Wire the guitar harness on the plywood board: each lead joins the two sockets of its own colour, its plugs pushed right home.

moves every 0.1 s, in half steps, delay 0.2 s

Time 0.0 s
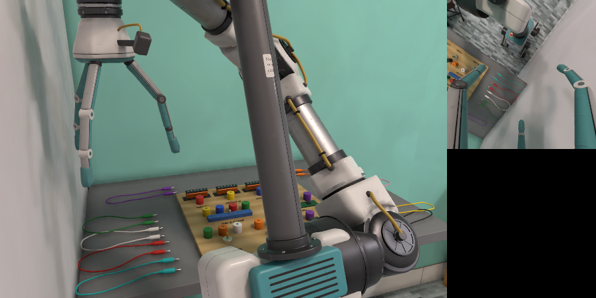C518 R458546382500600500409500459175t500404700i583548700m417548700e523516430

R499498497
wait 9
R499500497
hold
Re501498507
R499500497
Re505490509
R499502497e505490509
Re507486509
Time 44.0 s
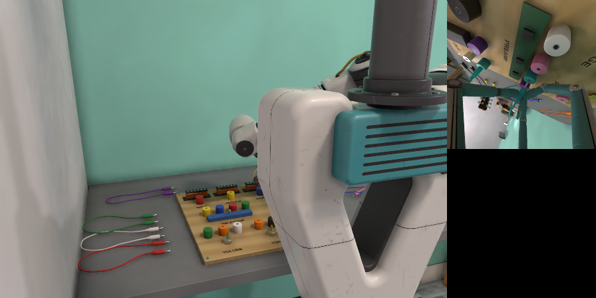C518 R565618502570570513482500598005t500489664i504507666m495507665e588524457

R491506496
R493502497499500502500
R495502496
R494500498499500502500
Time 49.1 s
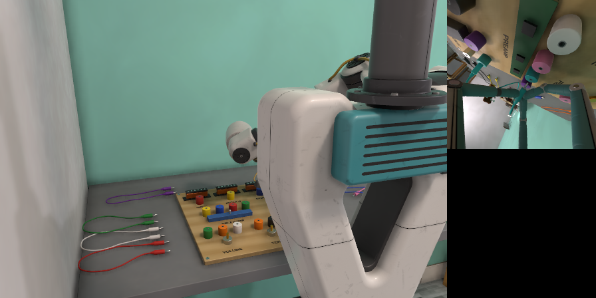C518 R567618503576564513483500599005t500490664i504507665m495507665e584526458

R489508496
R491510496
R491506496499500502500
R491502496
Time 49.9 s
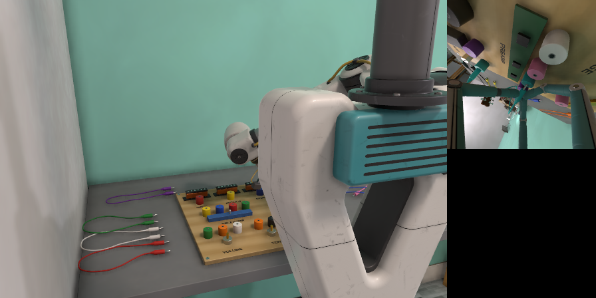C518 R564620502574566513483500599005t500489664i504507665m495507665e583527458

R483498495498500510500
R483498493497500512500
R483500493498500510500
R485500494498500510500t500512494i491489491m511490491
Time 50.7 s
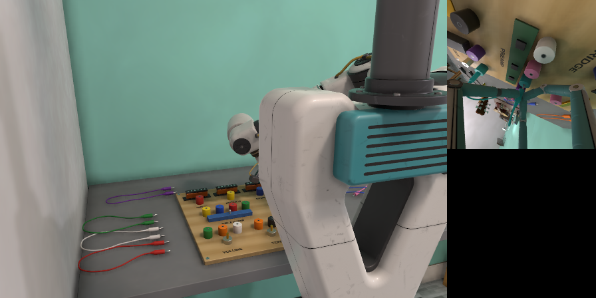C518 R561620502566575511483500599005t500490664i503507666m494507665e587525458

R497506497499500502500t500508496i497493495m506494496
R501506498t500510496i494496496m507492496
R503504499t500508497i492496496m508494496
R503504497t500498504i501502504m498500504
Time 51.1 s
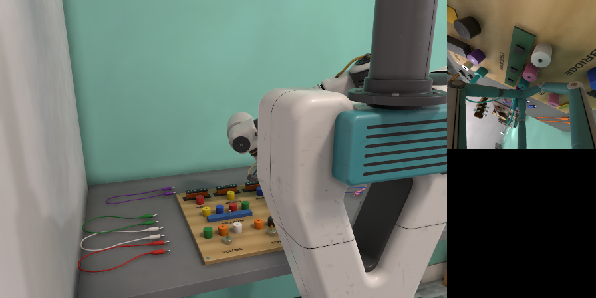C518 R559621501564576510483501599000t500493664i504501664m495505664e588525458

Rt500501503i498500503m501498503
Rt500502502m502497502
Rt500505500m504497500
Rt500501499i499499499m502499498
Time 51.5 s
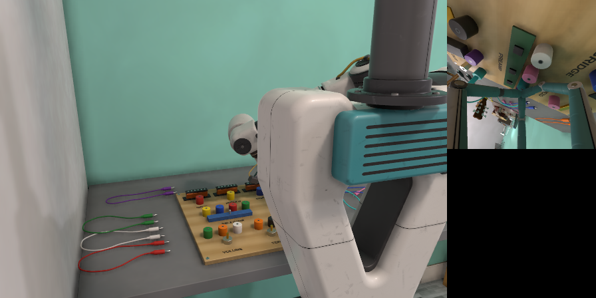C518 R560622501564577510483500599000t500493667i505503667m494504668e588526458

Rt500496499i503501499m498501498
Rt500490499i508505500m492504499
Rt500489500i511507501m490506500
R499494497t500492500i512507502
R499482497502500501500i509504501
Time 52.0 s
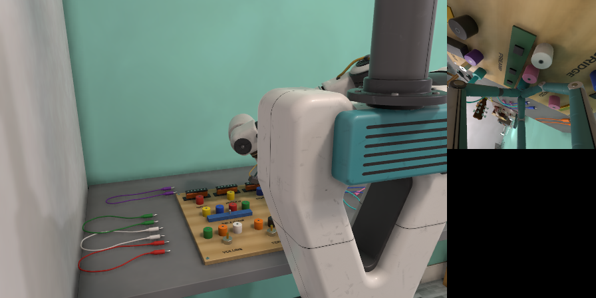C518 R560622501563577510483500599005t500489667i506503666m492505667e588526458

R499466497499500508500i507503501
R499446497497500523500i502501501
R499436497493500538500i498499500
R501432498491500550500
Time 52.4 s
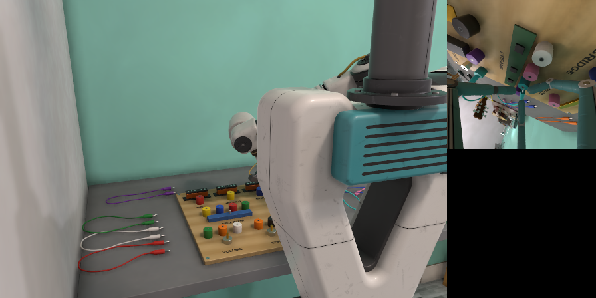C518 R560620501563577511483500599026t500482667i518511668m484509668e590524457

R501434498490500556500
R499436497489500558500e620472469
R499438497489500558500
R497444497489500554500
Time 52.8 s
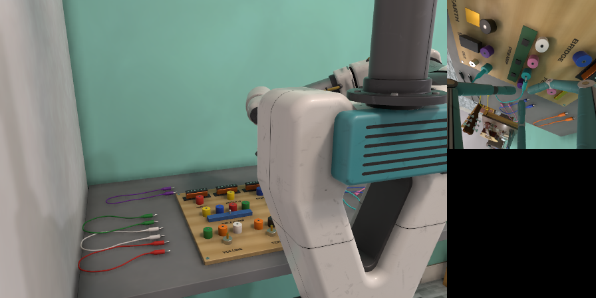C518 R558611501541591507483500599025t500481667i517510668m484509668e607518455

R497452497492500546500
R496464499493500534500
R498474499495500522500
hold
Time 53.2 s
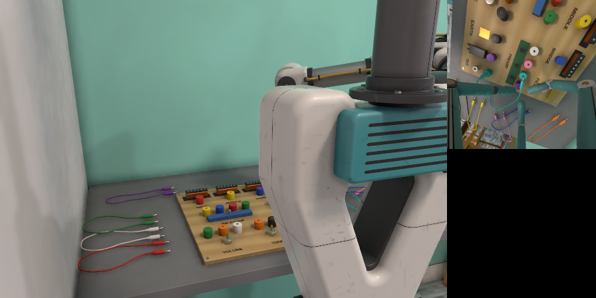C518 R556603501513599502483500599025t500481667i517510668m484509668e625515449

hold
hold
R503508499500494500500
R507520503500484500500
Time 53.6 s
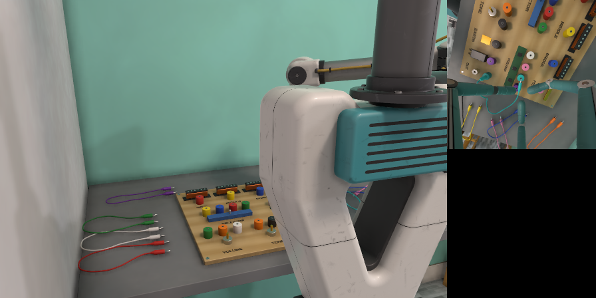C518 R555599501500600500483500599025t500481667i517510668m484509668e629516447

R514536508500472500500
R519548512500464500500
R521558513500460500500
R521564513502460501500
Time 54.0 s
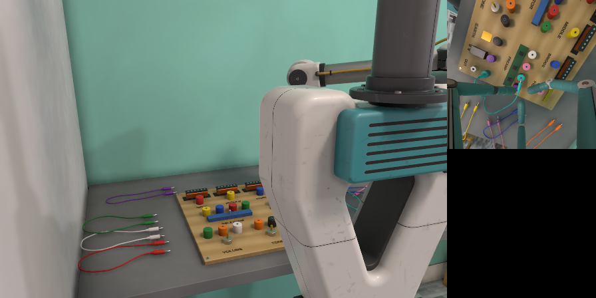C518 R556602501500600500475500597025t500481667i517510668m484509668e629517447

R514570508502468501500e499530504
R509572506502480501500
R504566501500490500500
R500556500
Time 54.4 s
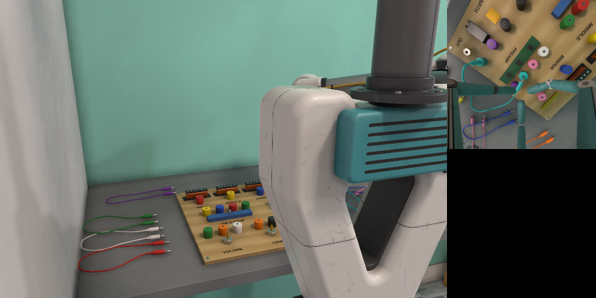C518 R560613504500600500454500589025t500481667i517510668m484509668e630523447

R499540497
R499526497
hold
hold
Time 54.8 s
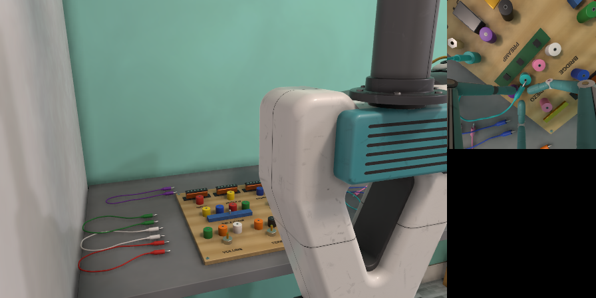C518 R560623504500600499450500587025t500481667i517510668m484509668e629527448

hold
R501500498t500504501i496497500m505497500
hold
Rt500504501i496497500
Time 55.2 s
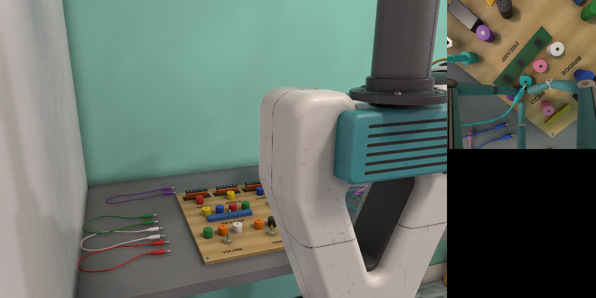C518 R560625504500600500451500587024t500482667i517510668m484509668e629528448

R498502499t500505501i495498500m505497500
R498502499t500499500m500500499
Ri495497500
Ri495497500
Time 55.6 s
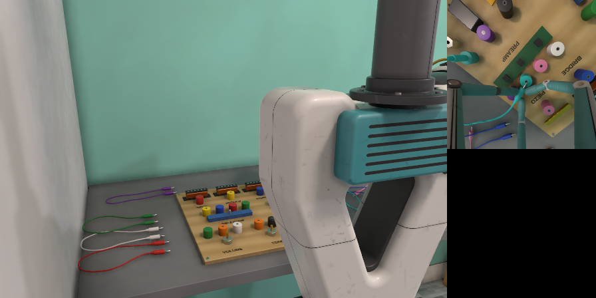C518 R561625504500600500451500587013t500487668i511507668m489507669e629528448

Rt500503499i497498498m504497498
Rt500510496i492494493m511493494
Rt500515492i487490489m517490490
Rt500515491i485489488m516490489
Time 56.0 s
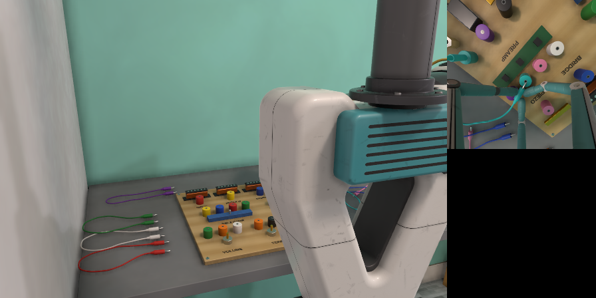C518 R560625505500600500451500587010t500486666i507506668m490506667e629528448

Rt500515491m513489490
hold
Rt500514493
Rm513488490
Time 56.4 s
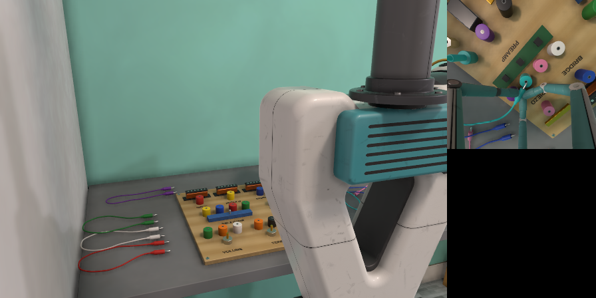C518 R561626504500600500451500587005t500489664i504506665m495506665e629528448

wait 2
R499492497
R499486497
R499476497503502497500
R500466496506504490500
R500460494512510477500
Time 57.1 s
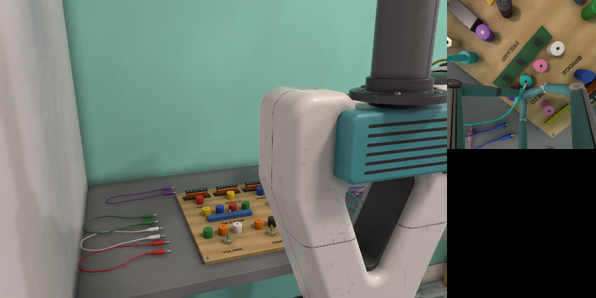C518 R560625504500600500451500587005t500489665i504506666m495506665e629528448

R499462491520518461500e451470521
R499468491525526448500e423468530
R499474491527528438500
R502478490526530435500i487488490m512487490
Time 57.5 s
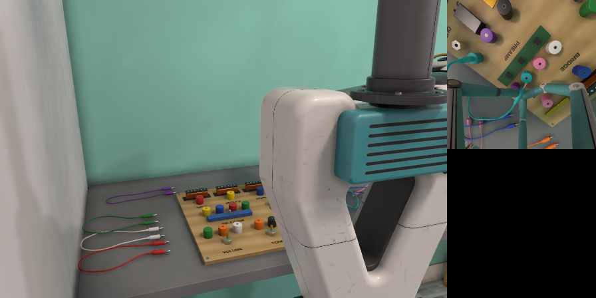C518 R561620504508600504454500589005t500489665i504506666m495506665e626524449

R502482490523530432500
R502490490518528438500
R501502492515524446500
R500510494509516463500
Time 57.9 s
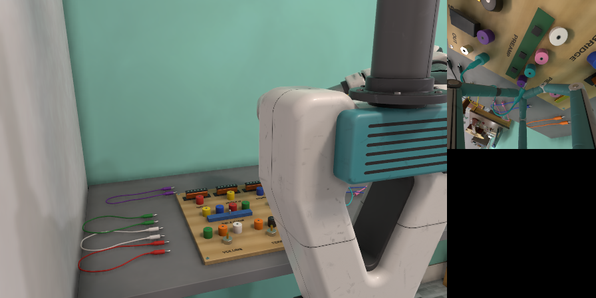C518 R564616504543589513469501595005t500488665i504506666m495506665e608521455

R500514496506508479500
R501512496
hold
Rt500514494i488487490m513486489
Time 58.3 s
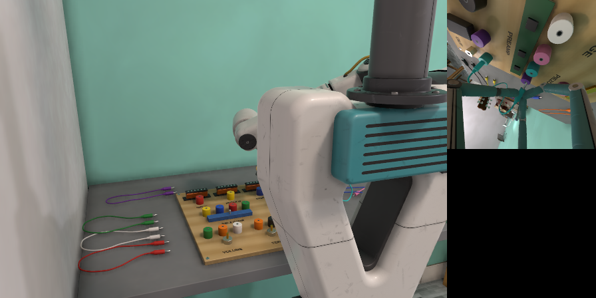C518 R566615503569571512482500598005t500488665i504506666m495506665e592525457

hold
hold
hold
hold
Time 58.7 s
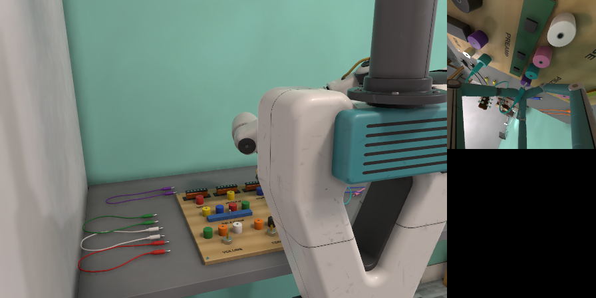C518 R566617503570571513483500598005t500488665i504505666m495505666e591526457

hold
hold
hold
hold
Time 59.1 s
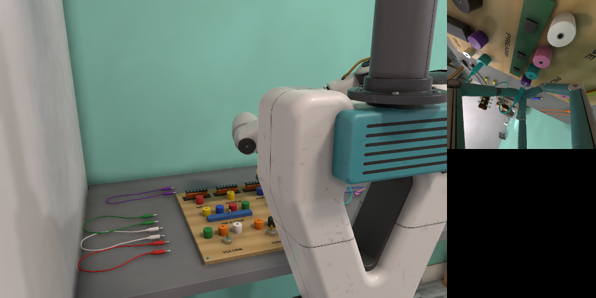C518 R566617503570571513482500598005t500488666i504505666m495505666e592526457

hold
hold
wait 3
R496504499m512486488
R496512499e488508502
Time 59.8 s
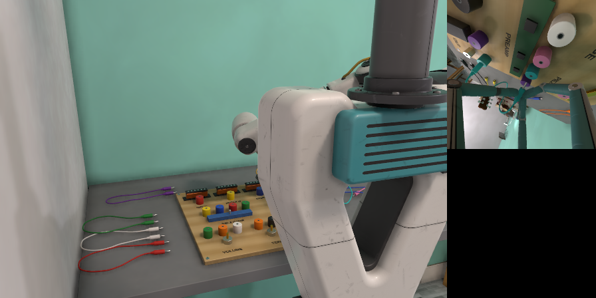C518 R566617503570571513482500598005t500488666i504505666m495505666e592526457

R494516500e487510501
R493514497e487508501
R491508496
R491506494
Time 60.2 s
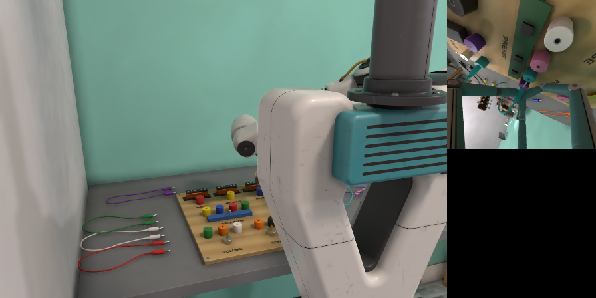C518 R566619503570571513483500598004t500487666i504505666m495505666e590527458

R491506496t500516491i487490489m514490489
R491508496
R493504497
R491500496499500502500
